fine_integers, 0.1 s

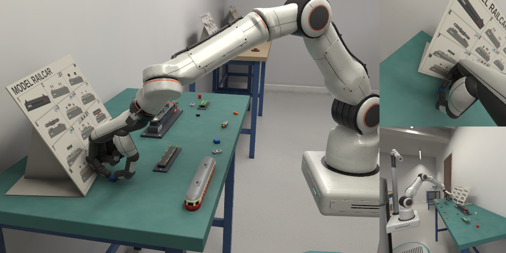R 739 262 5, 0 0 -100, 94 -33 0, 1, tips 25 49 154, 26 81 156, 9 61 103, -14 57 92, -30 56 83. Base. Camera 486 1193 485, 6 -94 -34, -100 -6 0
73871,26153,535,25618,18149,21,65,2451,4912,15408,2632,8078,15597,883,6136,10342,-1369,5709,9219,-3039,5575,8300,0,0,0

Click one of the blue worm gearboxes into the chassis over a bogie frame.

73859,26149,609,25597,18172,36,0,2451,5412,15308,2632,7678,15497,883,6137,9842,-1369,5709,8819,-2939,5675,7900,-6,-1,0
